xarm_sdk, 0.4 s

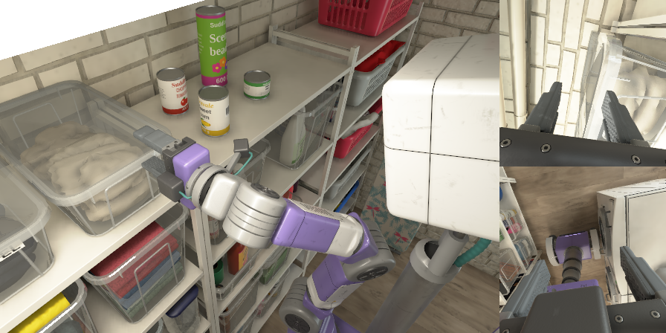R 484 -174 1295, 0 0 -100, 0 -100 0, 94. L -155 440 1692, 0 100 0, 0 0 -100, 53. Camera -384 51 2025, 60 46 -66, 62 -78 2
right.set_servo_cartesian([484.0, -173.7, 1294.7, -180.0, 0.0, 0.0])
right.set_gripper_position(850)
left.set_servo_cartesian([-155.2, 439.8, 1691.7, -90.1, 0.0, -0.1])
left.set_gripper_position(479)

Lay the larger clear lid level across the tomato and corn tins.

right.set_servo_cartesian([484.1, -173.4, 1294.6, -180.0, 0.0, 0.0])
left.set_servo_cartesian([-155.0, 443.8, 1720.5, -83.7, 0.0, 0.2])
left.set_gripper_position(478)
